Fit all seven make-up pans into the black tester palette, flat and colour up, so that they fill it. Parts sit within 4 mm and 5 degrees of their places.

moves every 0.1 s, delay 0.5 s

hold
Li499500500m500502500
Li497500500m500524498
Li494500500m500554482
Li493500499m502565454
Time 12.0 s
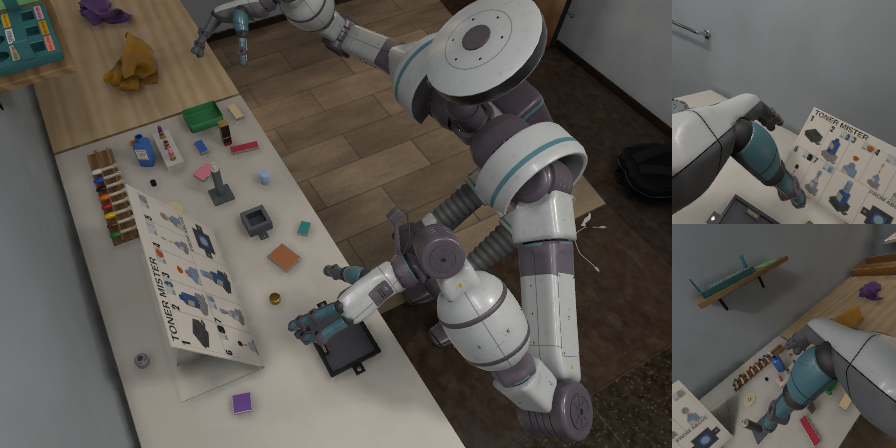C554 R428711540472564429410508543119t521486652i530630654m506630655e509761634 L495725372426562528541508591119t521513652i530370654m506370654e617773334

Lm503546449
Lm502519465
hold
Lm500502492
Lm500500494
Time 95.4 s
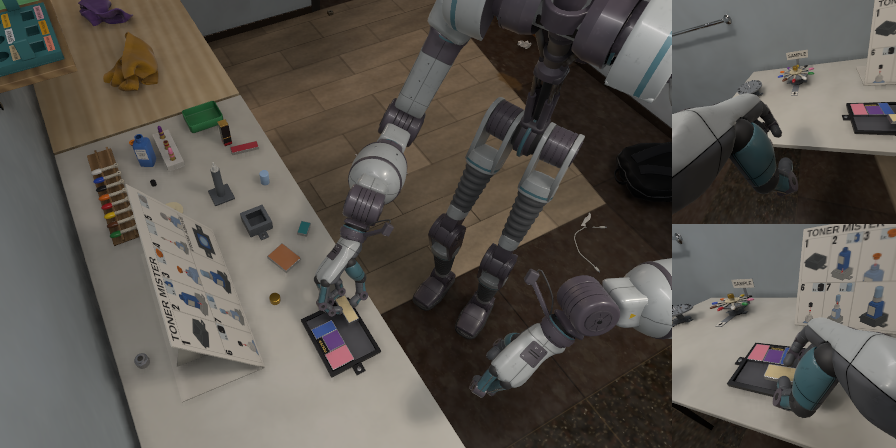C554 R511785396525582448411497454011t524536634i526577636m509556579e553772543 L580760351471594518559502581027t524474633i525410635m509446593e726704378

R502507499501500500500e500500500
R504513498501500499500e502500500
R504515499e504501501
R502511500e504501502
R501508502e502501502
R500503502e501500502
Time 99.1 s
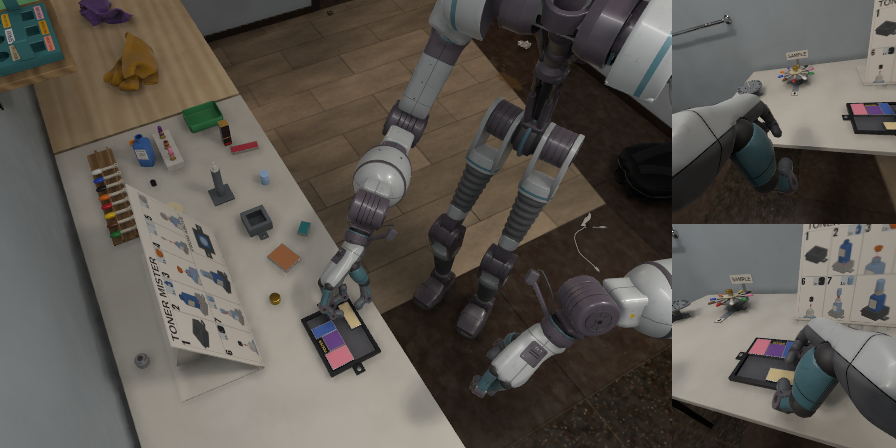C554 R513788396524582448411498455017t524533633i526583635m509555585e556773543 L580760351471594518559502581027t524474633i525410635m509446593e726704378

R500492499500496500500t500495500i499506500
R500497499501493500500t500494500i499506500
R500499499501489499500
R500500499500486498500
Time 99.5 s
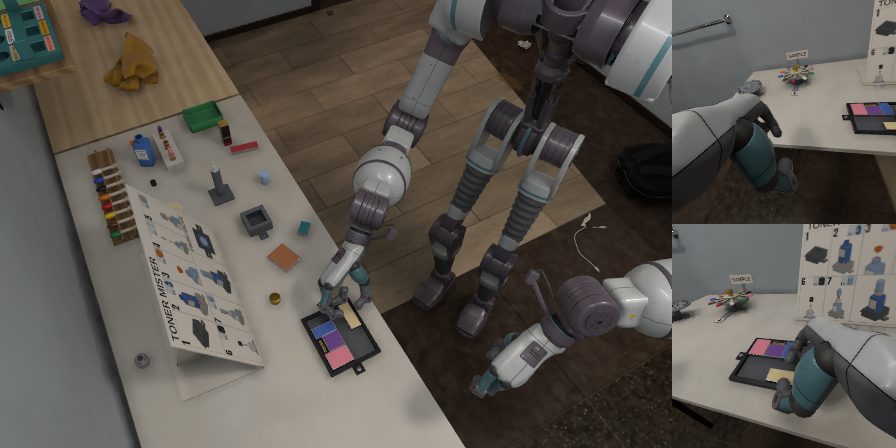C554 R513788396524582448411498455016t524532633i526583635m509554591e556773543 L580760351471594518559502581027t524474633i525410635m509446593e726704378

R500500499500483498500
R500499498501482498500
R500499498501481498500
R500500498501481498500
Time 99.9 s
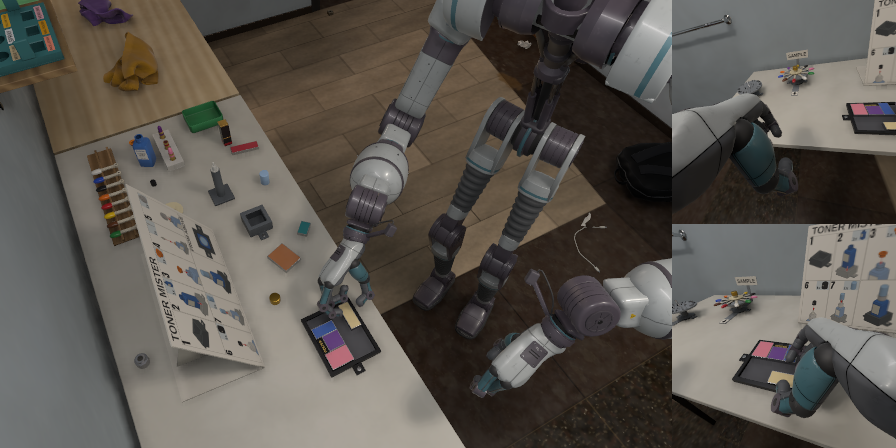C554 R513786396527582450413498451023t524528633i525589635m509554593e552772543 L580760351471594518559502581027t524474633i525410635m509446593e726704378

R500500497501481498500
R501500497501481498500
R501500497501481498500
R500500497502481499500
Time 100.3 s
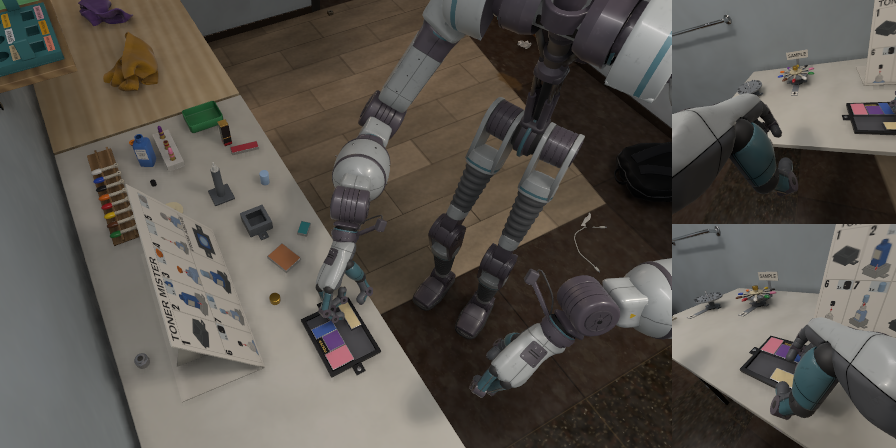C554 R514785396539582458426501433026t524526633i525590635m509554593e536766545 L580760351471594518559502581027t524474633i525410635m509446593e726704378

R500500495502482499500
R500500495502482499500
R501501495502481499500
R500500495502481499500
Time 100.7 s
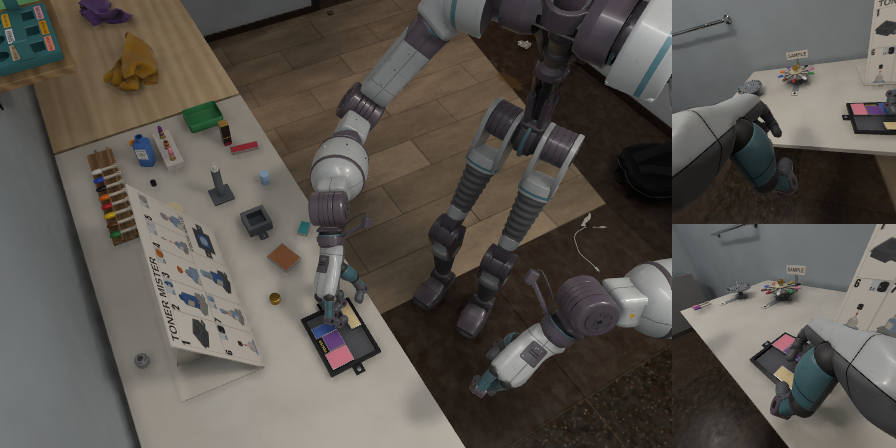C554 R514786395551582472446504416026t524526633i525590635m509554593e521758544 L580760351471594518559502581027t524474633i525410635m509446593e726704378

R500500495502481499500
R500500495502482499500
R500500495502482500500
R501501495503482501500
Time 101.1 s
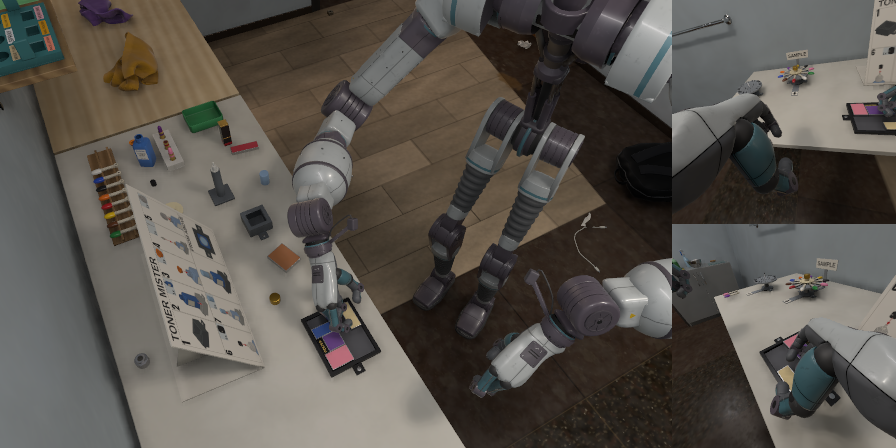C554 R515786395557581488469507405026t524526633i525590635m509554593e511752537 L580760351472594518559502581027t524474633i525410635m509446593e726704378

R501501495503481501500
R501501496503481500500
R501501496502482500500
R501501496502482501500
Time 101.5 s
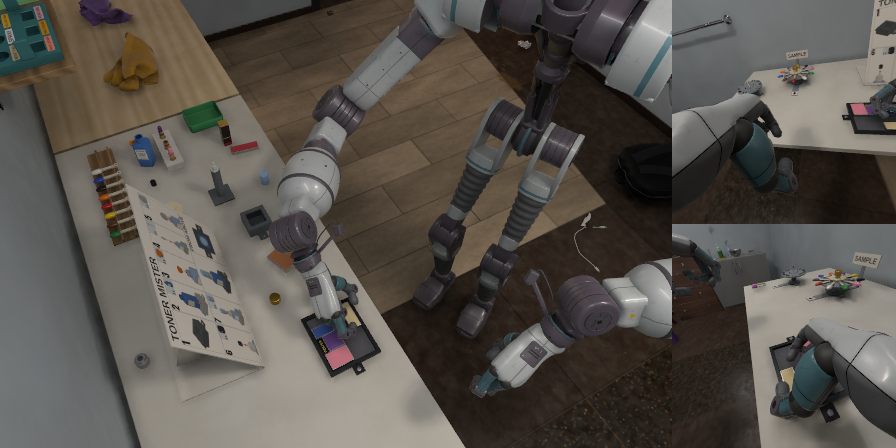C554 R515786394560580506496510401026t524526633i525590635m509554593e506748526 L580760351472594518559502581027t524474633i525410635m509446593e726704378

R500501497502484501500
R501501497502488501500
R501502499501492501500
R501501499501495501500
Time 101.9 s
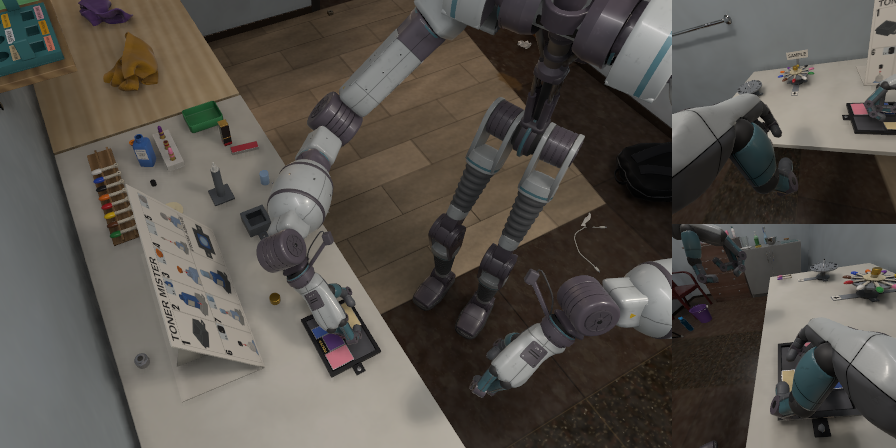C554 R515786393556579524522514403026t524526633i525590635m509554593e503743512 L580760351472594518559502581027t524474633i525410635m509446593e726704378

hold
R500500500500499500500
hold
hold
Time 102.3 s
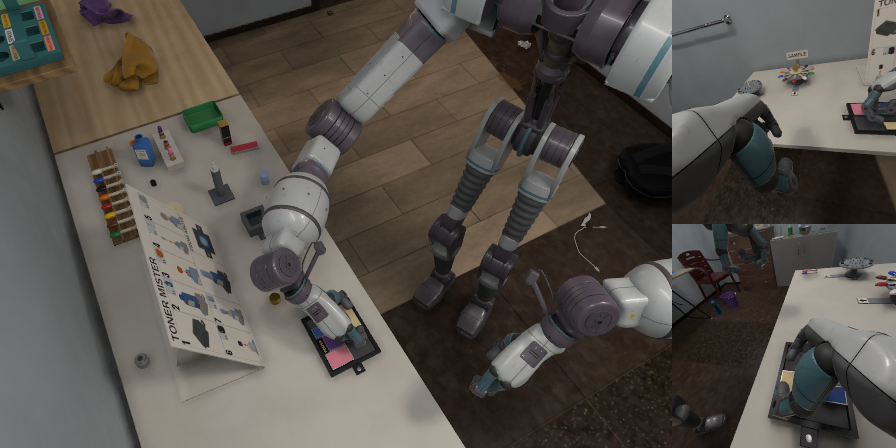C554 R514786393550579537541516410026t524526633i525590635m509554593e503738501 L580760351472594518559502581027t524474633i525410635m509446593e726704378

hold
R496505502
R493509504501501500500
R494511504
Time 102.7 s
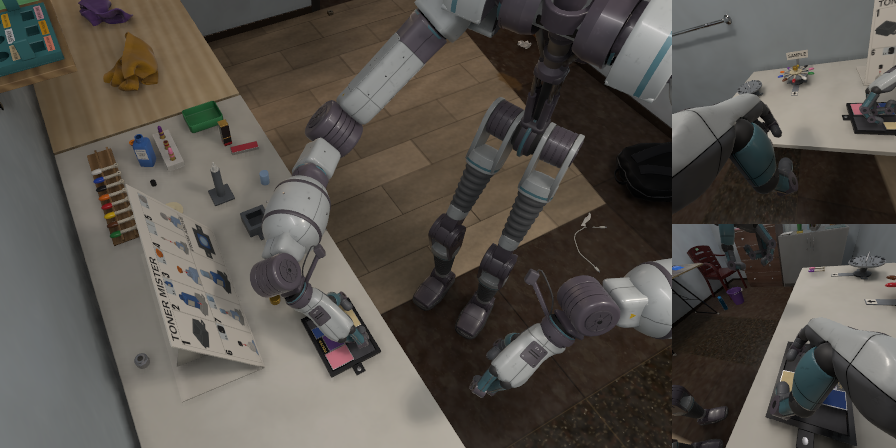C554 R515786392547579540547517413026t524526633i525590635m509554593e503737498 L580760351471594518559502581027t524474633i525410635m509446593e726704378

R498509501
R499506501
hold
R498500503
R498500504
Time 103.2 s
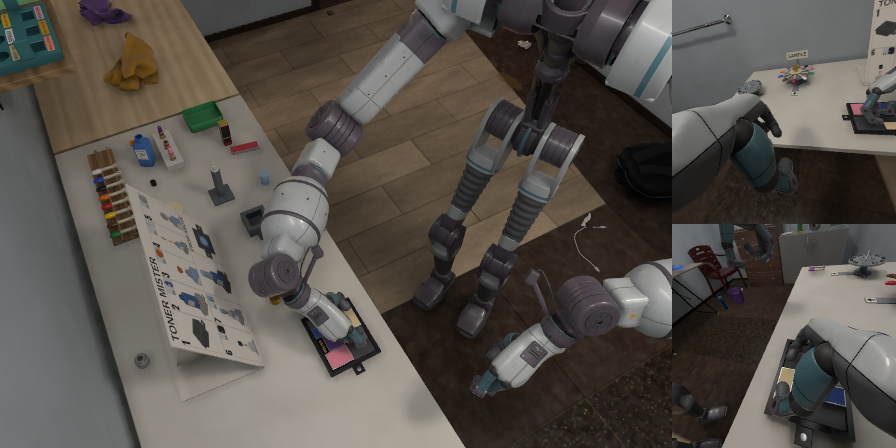C554 R513788393547578540547517413026t524526633i525590635m509554593e503737498 L580760351471594518559502581027t524474633i525410635m509446593e726704378

R498500505
R498500503
R499500502
hold
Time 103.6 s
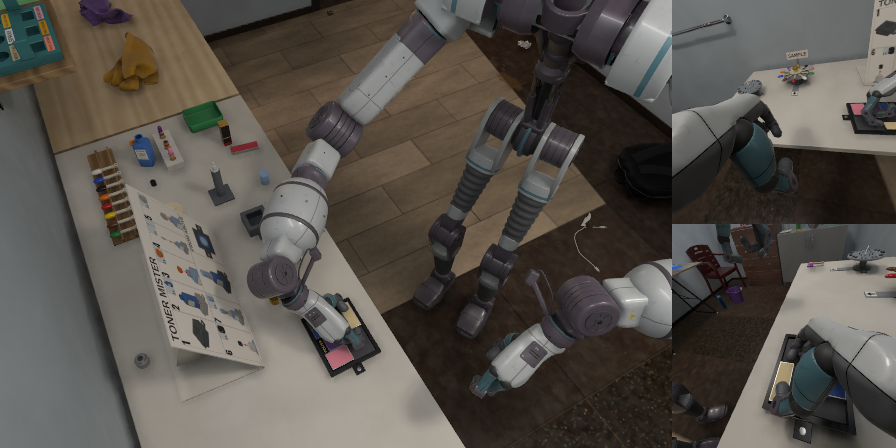C554 R512791394547578541546517413026t524526633i525590635m509554593e503738499 L580760351471594518559502581027t524474633i525410635m509446593e726704378

R500500499
R501499498
R501497498
R501495499
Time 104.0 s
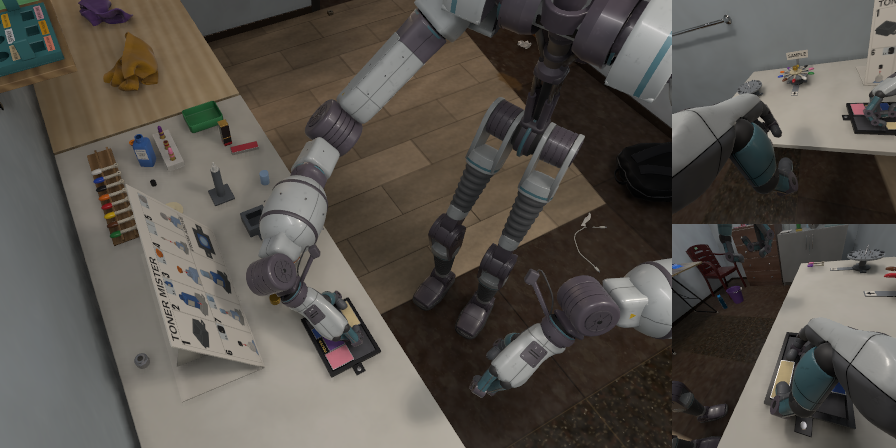C554 R512790395547578540546517413026t524526633i525591635m509554593e503738500 L580760351471594518559502581027t524474633i525410635m509446593e726704378

R500491500
R500490500
R500493500
hold
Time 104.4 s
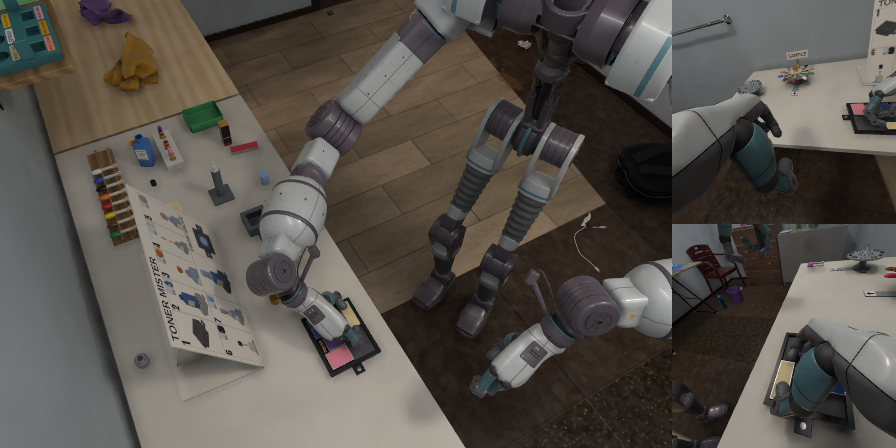C554 R512790395547578541546517413026t524526633i525590635m509554593e503738500 L580760351471594518559502581027t524474633i525410635m509446593e726704378

hold
hold
hold
R500494500
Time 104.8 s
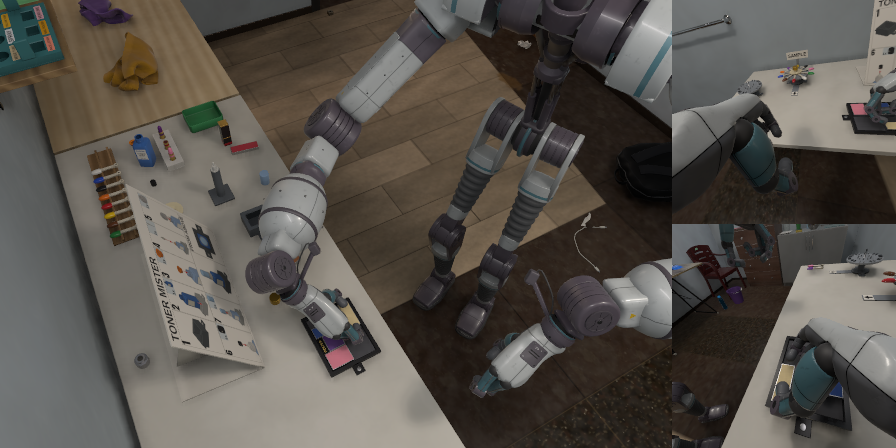C554 R512787395547578540546517413026t524526633i525590635m509554593e502737500 L580760351471594518559502581027t524474633i525410635m509446593e726704378

R500488501t500498500i500502500
R496485504499502500500t499495505i499505504
R493485508499505499500t496494509i498507508
R487483514499510499500t498495507
R482481518498514499500
R477482524498517499500
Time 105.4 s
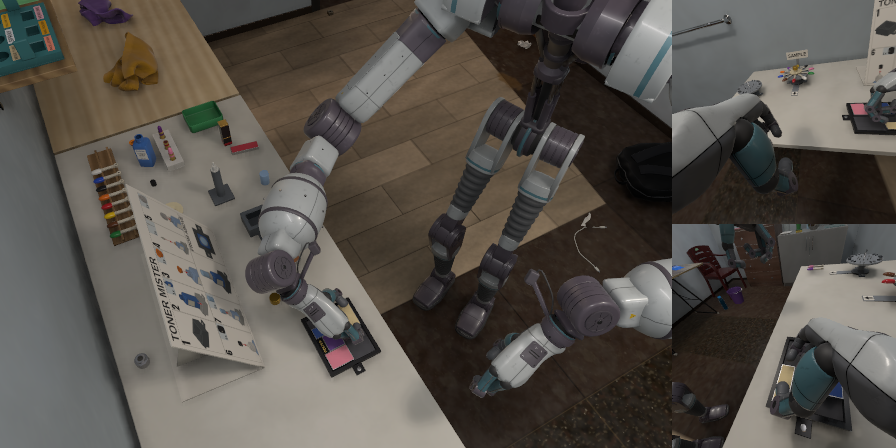C554 R512786395547578541546517413026t524526633i525590635m509554593e502737500 L580760351471594519559502581027t524474633i525410635m509446593e726704378

R475484527498518498500e492502551
R474487528497519498500t501499500e493501553
R474491529497519499500
R473496530497519499500
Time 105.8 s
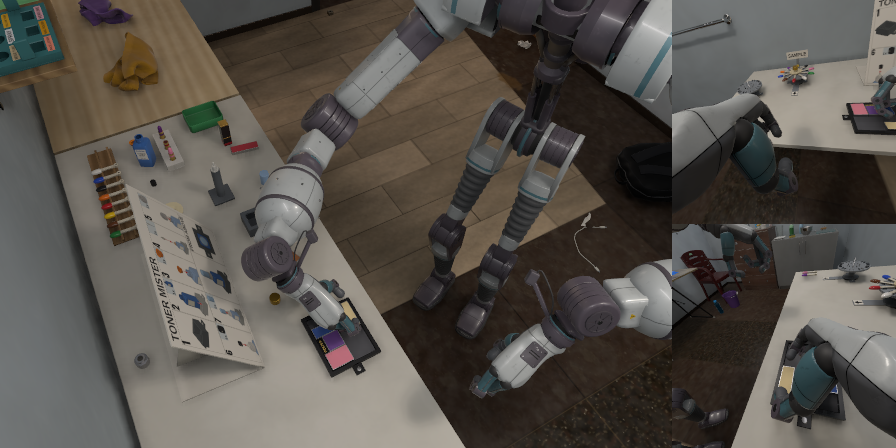C554 R509780397550579536540516410036t522520641i523597643m509554593e499737506 L580760351471594519559502581027t524474633i525410635m509446593e726704378

R472497530497519499500
R473500530497519499500
R473501530497519500500
R474503530498519500500
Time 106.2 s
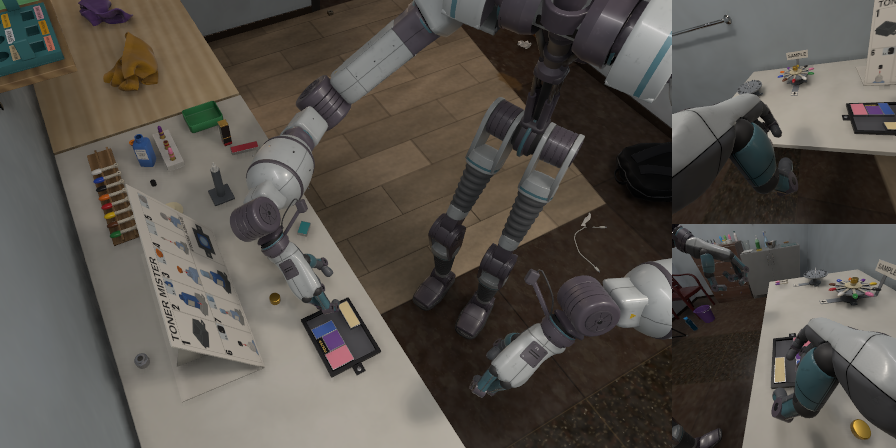C554 R500773407558579520516512402037t522519641i523598643m509554593e495738526 L580760351471594519559502581027t524474633i525410635m509446593e726704378

R474504529498519500500
R475507529497519500500
R476510529497518501500
R476514528498518501500
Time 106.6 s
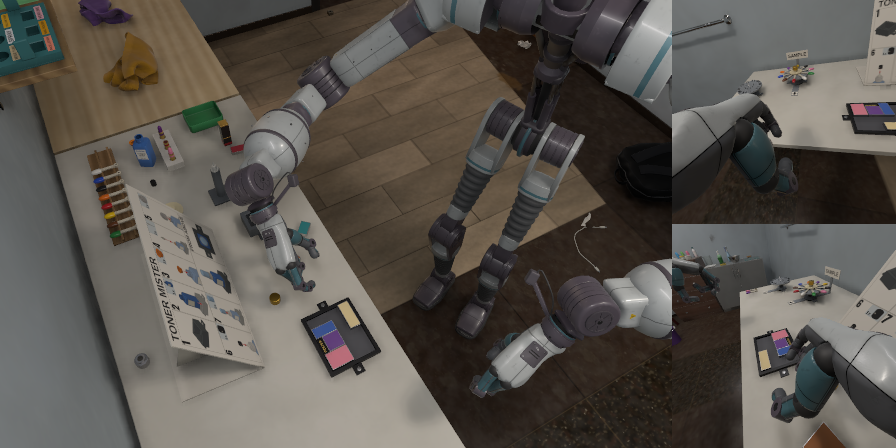C554 R489771418560580500489508401037t523519641i523598643m509554593e496738548 L580760351471594519559502581027t524474633i525410635m509446593e726704378

R478517525498518501500
R482519521498516501500
R488517516499513501500
R492514510500508501500
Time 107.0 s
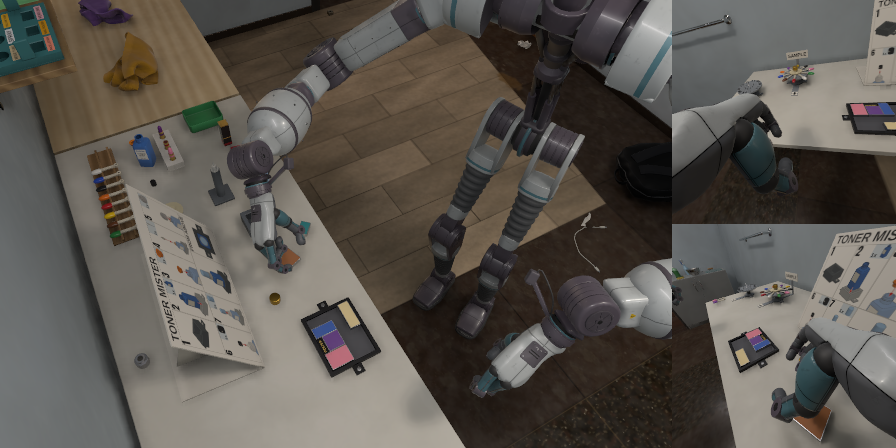C554 R478772428557580481463505407037t523519641i523598643m509554593e500737567 L580760351471594519559502581027t524474633i525410635m509446593e726704378

R494511506500504501500
R496507503
hold
hold
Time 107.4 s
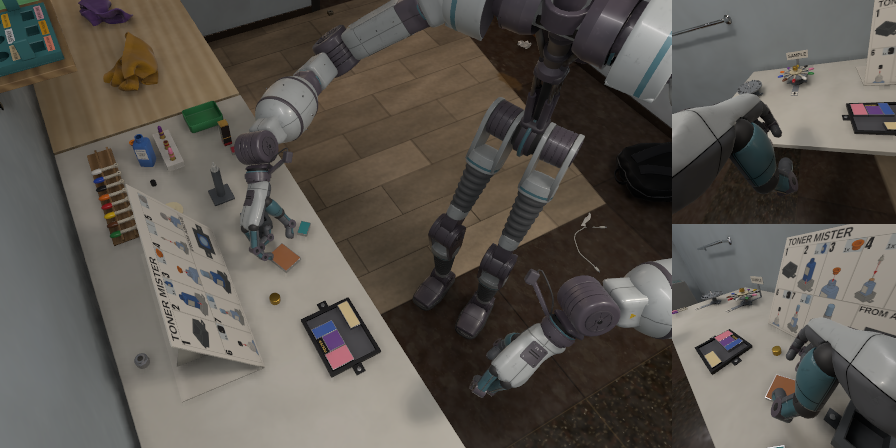C554 R468779438549580465441501419037t523518641i523598643m509554593e506737580 L580760351471594519559502581027t524474633i525410635m509446593e726704378

hold
hold
R507505495
R512511491
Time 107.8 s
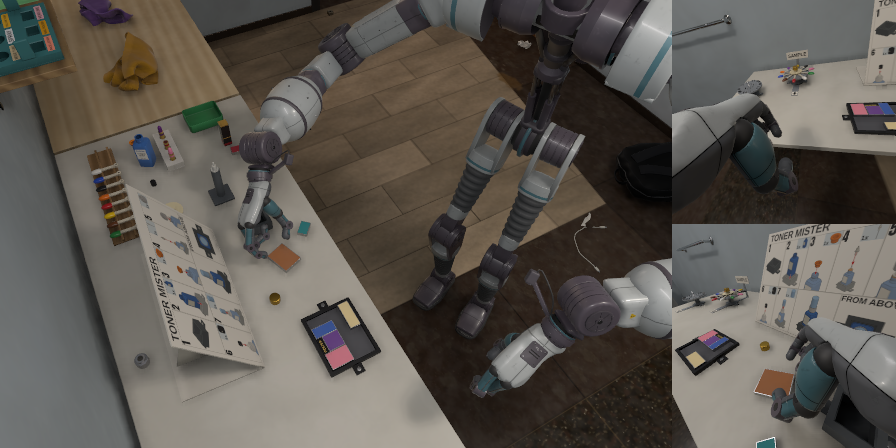C554 R465783441545580461435500424037t523518641i523598643m509554593e509738583 L580760351471594519559502581027t524474633i525410635m509446593e726704378

R514515490
R510515492
R506513495
R503509498t500502497i500498497
R500506500t501506492i502495492
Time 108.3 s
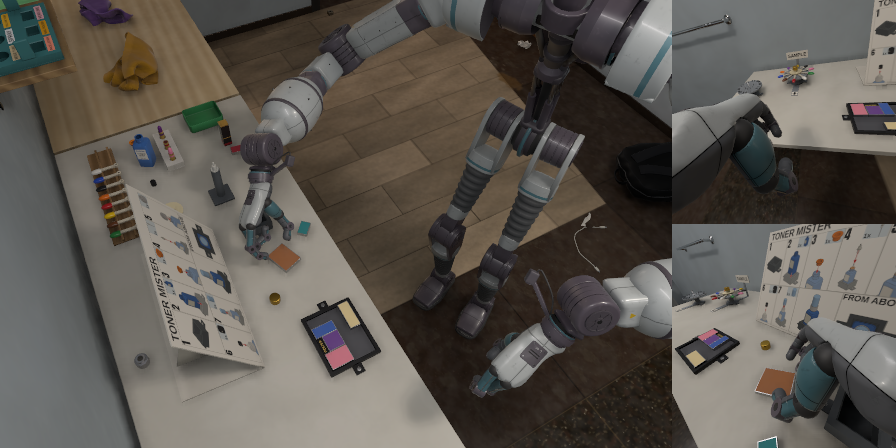C554 R467785440545580461435500424037t523518641i523598643m509554593e509738583 L580760351471594518559502581027t524474633i525410635m509446593e726704378

R500505500i502495493
R500504500t501504496i501496496
R500503500t500503499i500500499
Rt500500502i500499500
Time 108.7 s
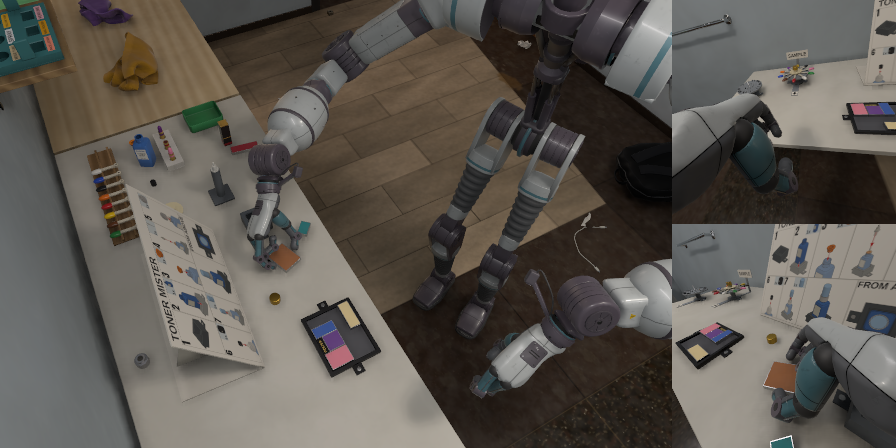C554 R471790437545580461435500424037t523519641i523597643m509554593e512742581 L580760351471594518559502581027t524474633i525410635m509446593e726704378

Rt499502502i500496500m500500497
R500502500m500499496
Rm500500496
Rm500500496
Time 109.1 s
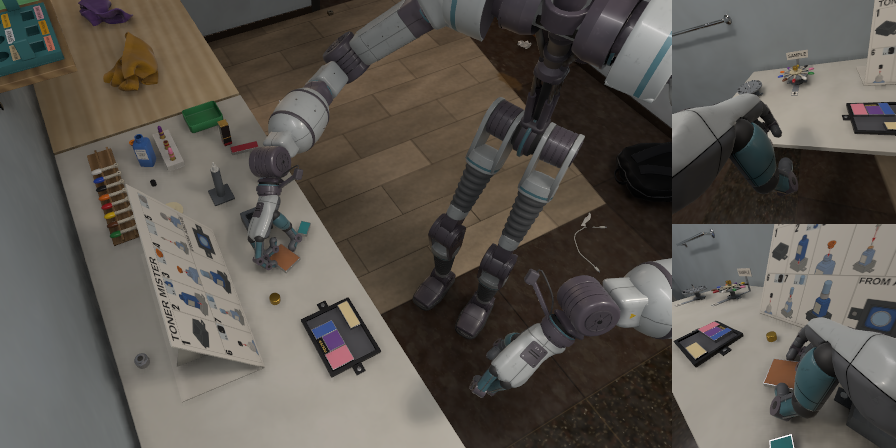C554 R471792437545580461435500424029t524524634i525592636m509554593e513743580 L580760351471594518559502581027t524474633i525410635m509446593e726704378

Rt500503500m500500496
R500502500t500504500i501496499m500500496
R500496500
R501488499t500505499i501495498m500500496
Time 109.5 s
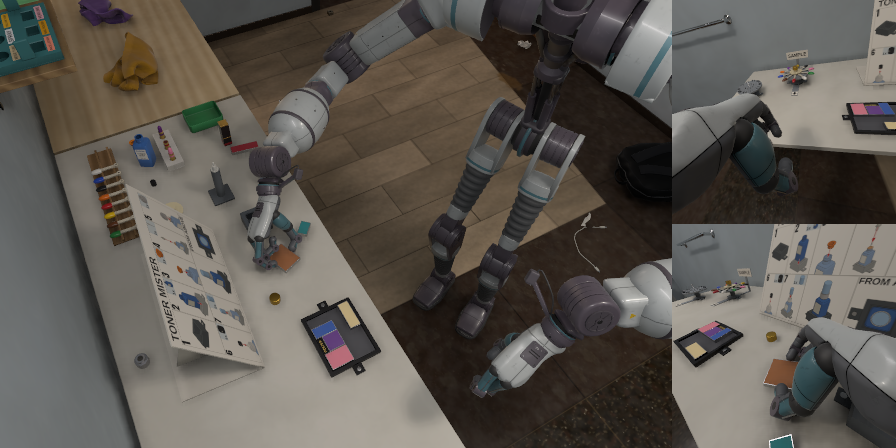C554 R471792437545580461435500424029t524524636i524592636m509554590e513743580 L580760351471594518559502581027t524474633i525410635m509446593e726704378

R505482495500501500500
R509480489500502500500m500500496
R516479481500504499500m500501497
R521477473500505498500
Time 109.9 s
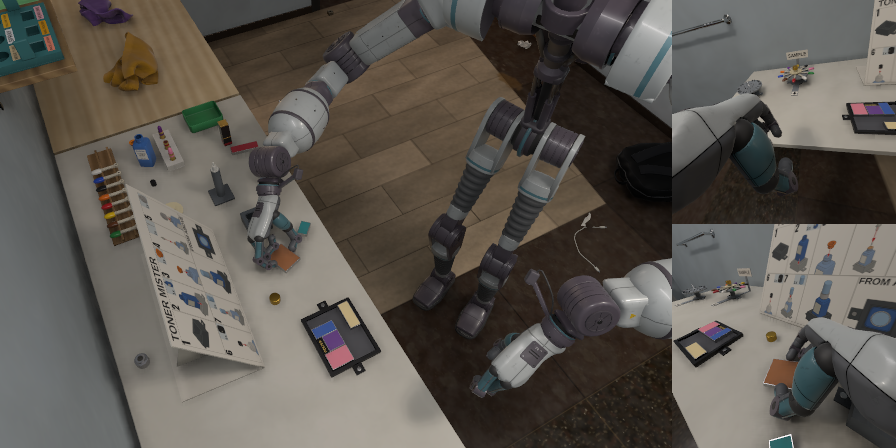C554 R471792437545580461435500424029t524524636i525592636m509554585e513743580 L580760351471594519559502581027t524474633i525410635m509446593e726704378

R527479466500507498500t500505498m500501499
R530483462500508498500
R532489460500508498500
R533493459500507498500
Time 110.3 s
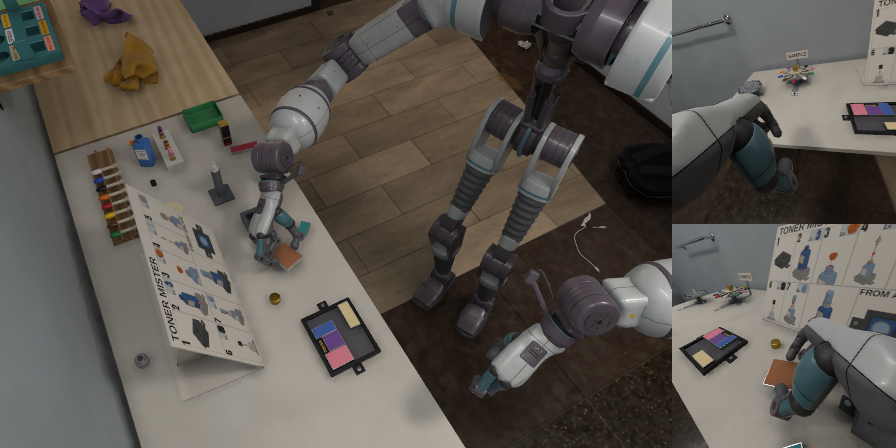C554 R473785434544580461433500425029t524524636i525592636m509554580e512742580 L580760351471594518559502581027t524474633i525410635m509446593e726704378

R533496459499508499500
R533499459499508499500
R534501459500508498500
R533502458500508498500
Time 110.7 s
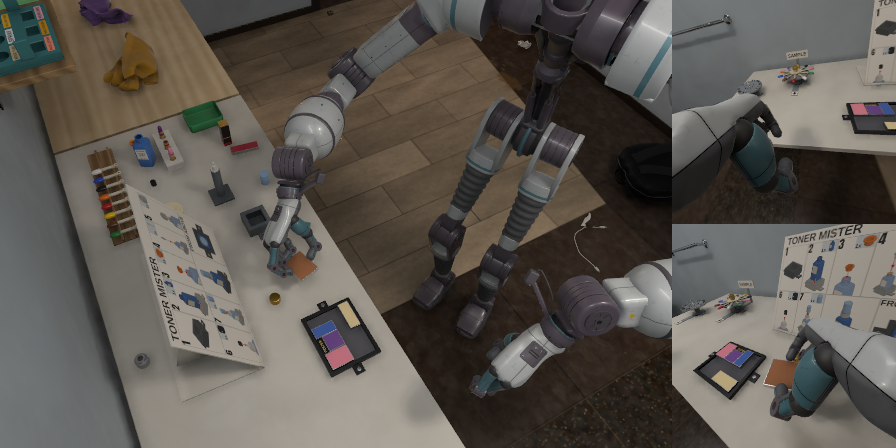C554 R485777420542579456426502433029t524524636i525592636m509556579e516750571 L580760351472594518559502581027t524474633i525410635m509446593e726704378

R533507459500508498500
R531511460500508499500e535515460
R527512467500507499500
R521512475500505499500
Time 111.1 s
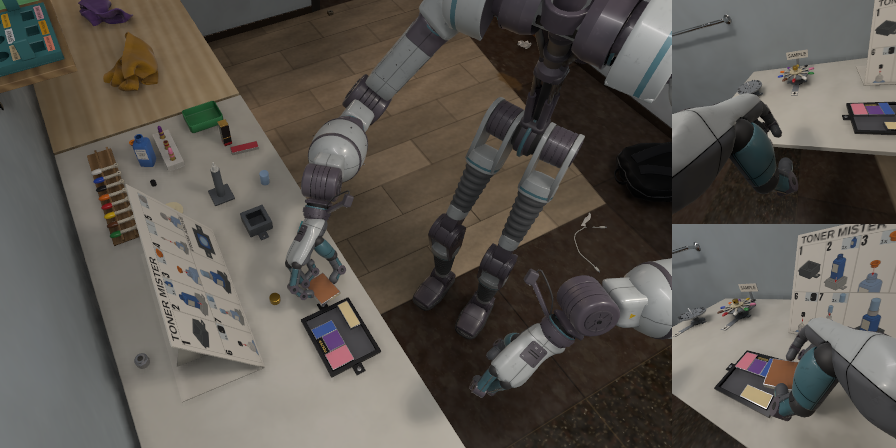C554 R498777403539578451419503441029t524524636i525592636m509556579e527761555 L580760351472594518559502581027t524474633i525410635m509446593e726704378

R513512484500503499500
R508508490
R503504495
R501502499
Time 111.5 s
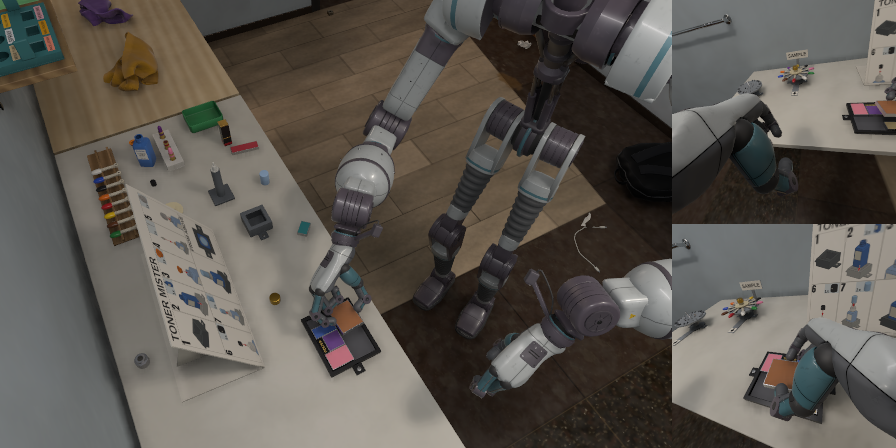C554 R511780386535577447413505451029t524524636i525592636m509556579e542769537 L580760351471594518559502581027t524474633i525410635m509446593e726704378

hold
hold
hold
R501503499e496499500
